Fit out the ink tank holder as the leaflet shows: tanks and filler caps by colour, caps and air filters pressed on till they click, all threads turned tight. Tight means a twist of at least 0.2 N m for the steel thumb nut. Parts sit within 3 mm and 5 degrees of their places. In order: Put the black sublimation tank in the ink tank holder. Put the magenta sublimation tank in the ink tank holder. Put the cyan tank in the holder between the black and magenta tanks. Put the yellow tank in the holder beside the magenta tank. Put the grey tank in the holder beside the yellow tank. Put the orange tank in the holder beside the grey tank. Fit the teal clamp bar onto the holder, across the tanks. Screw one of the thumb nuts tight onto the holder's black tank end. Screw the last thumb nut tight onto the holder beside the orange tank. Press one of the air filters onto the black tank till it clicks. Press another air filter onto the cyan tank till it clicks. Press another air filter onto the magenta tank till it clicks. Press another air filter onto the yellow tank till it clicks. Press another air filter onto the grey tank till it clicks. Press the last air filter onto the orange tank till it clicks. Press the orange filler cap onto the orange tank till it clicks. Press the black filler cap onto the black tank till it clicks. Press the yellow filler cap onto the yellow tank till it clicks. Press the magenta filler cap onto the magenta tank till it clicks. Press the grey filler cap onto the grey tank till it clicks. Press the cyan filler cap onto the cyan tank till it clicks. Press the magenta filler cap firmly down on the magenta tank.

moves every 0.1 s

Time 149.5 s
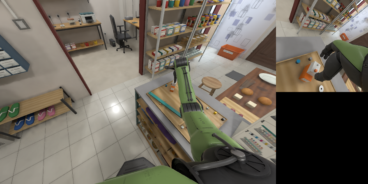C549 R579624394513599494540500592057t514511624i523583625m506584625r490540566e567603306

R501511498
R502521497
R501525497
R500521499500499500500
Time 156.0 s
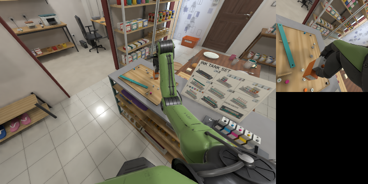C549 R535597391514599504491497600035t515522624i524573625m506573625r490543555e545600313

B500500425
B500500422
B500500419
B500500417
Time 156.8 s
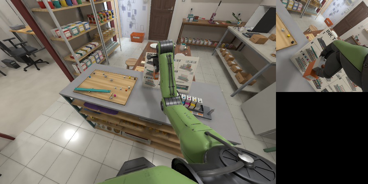C549 R535597391514599504491497600035t515522624i524573625m506573625r490543555e543600314

B500500415
B500500416
B500500419
B500500421
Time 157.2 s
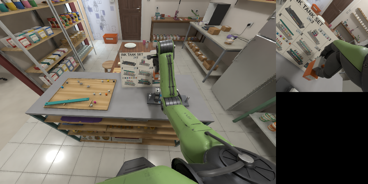C549 R535597391514599504491497600035t515522624i524573625m506573625r490543555e543600314

B500500426
B500500430
B500500434
B500500440
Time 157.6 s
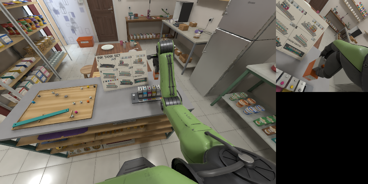C549 R535597391514599504491497600035t515522624i524573625m506573625r490543555e543600314

B500500446
B500500452
R499499500 B500500459
B500500466
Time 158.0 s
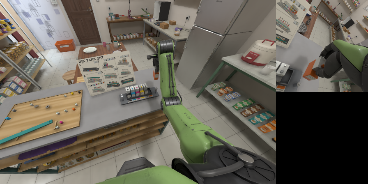C549 R535597391514599504491497600035t515522624i524573625m506573625r490543555e543600314

B500500473
B500500481
B500500488
R499499500
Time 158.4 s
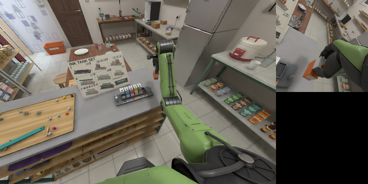C549 R535597391514599504491497600035t515522624i524573625m506573625r490543555e543599314

hold
hold
hold
hold
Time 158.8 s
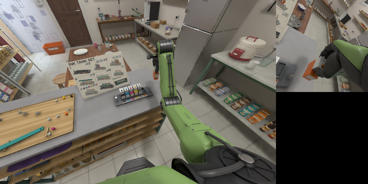C549 R535597391514599504491497600035t515522624i524573625m506573625r490543555e543599314

R488504498500496500500
R475509496499492500500
R464513493499489500500
R459516492499487500500
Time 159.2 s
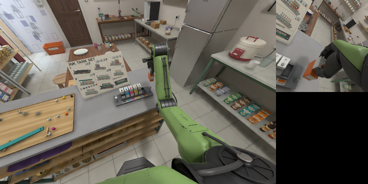C549 R524601389513599505479498598035t515522624i524573625m506573625r490543555e538602312

R460519492499486499500
R466522493500487499500
R481528495
R495532496
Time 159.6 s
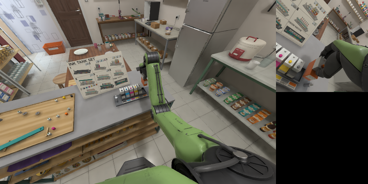C549 R513612387514599507465498594035t515522624i524573625m506573625r490543555e530607307

R500534497
R498533498500500501500
R496528499t503521494
R496520499
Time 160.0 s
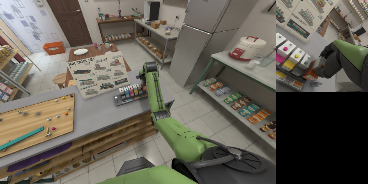C549 R512625386513599507465498594036t516522624i524573625m506573625r490543555e531614301

R498511499
hold
R500499500500500500500t501522494i499488497
hold
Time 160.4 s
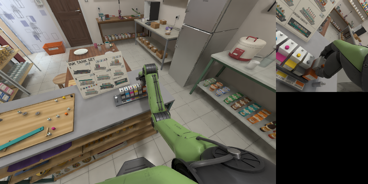C549 R512626386512599507465498594035t516522624i524573625m506573625r490543555e531615300

R499499500
R498501499500498499500
R498503499500497499500
R498503499500498499500t502523494
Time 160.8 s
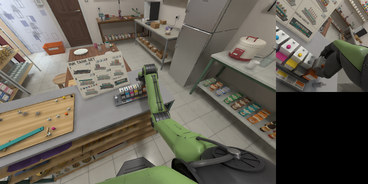C549 R511627386514599507463499593035t516522624i524573625m506573625r490543555e530615300

R499501500
R500501500
R500503500
R500505500
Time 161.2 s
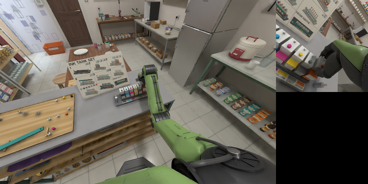C549 R511629386514599507463499593035t516522624i524573625m506573625r490543555e530615299

R500504500
R500502499
hold
hold
hold
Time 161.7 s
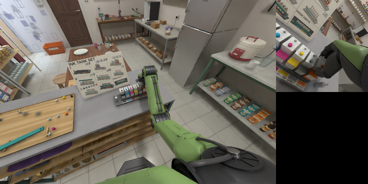C549 R511630386514599507463499593035t516522624i524573625m506573625r490543555e530616299

R500506501
R500513501t501518496i499491498m500492498
R500511500499501500500t500506499i500497499m500497499
Rt500499500i500501500m500501500
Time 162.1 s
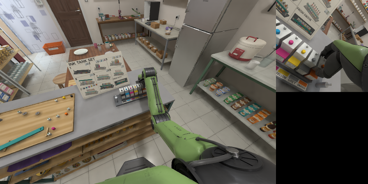C549 R511633386513599506463499593037t516521624i524573625m506573625r490543555e531617298

R500500499500500500500t500498500i500502500m500502500
Rt500497500i500503500m500503500
Rt500496500i500504500m500504500
R500500500t500495500i500505500m500505500r500498504
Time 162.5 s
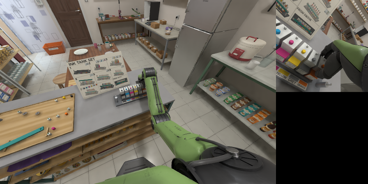C549 R511633386513599506463499593043t516518624i524576625m506577625r490543555e531617298

Ri500502500m500502500r500499505
Rt499498500r500500506
Rr500499506
R500498500i499500500
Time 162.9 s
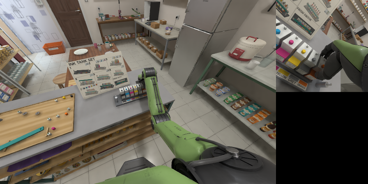C549 R511633386514599506463499593049t515515624i524579625m506579625r490541563e531617298

R500490500r500498504
R500481500
R500476500r500500501
R502476500500502500500t500504500i500496500m500496500
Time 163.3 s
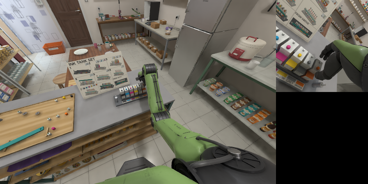C549 R511626386513599506463499593049t515515624i523579625m506579625r490540566e530615300

R515477502499508502500t501509499m500496499r500500499
R530478504498516504500t500503500i500497500m500497500r500500501
R541480504498520504500t500510498i500495499m500495499r500500499
R544482504499520503500t499498500i500499500m500500501r500500501
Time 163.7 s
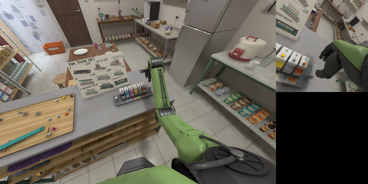C549 R524617387510600502486500599035t515523624i523573625m506573625r490540566e536611305

R541485503500518502500
R533489502500515502500t500495501i500502501
R519493501
R507497501500503500500
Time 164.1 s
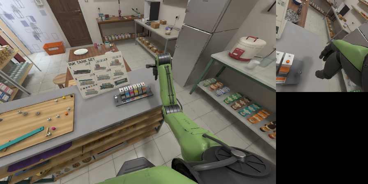C549 R535612388507600500503499600041t515519624i523575626m506575626r490540567e545609307

hold
hold
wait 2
R501501499
hold
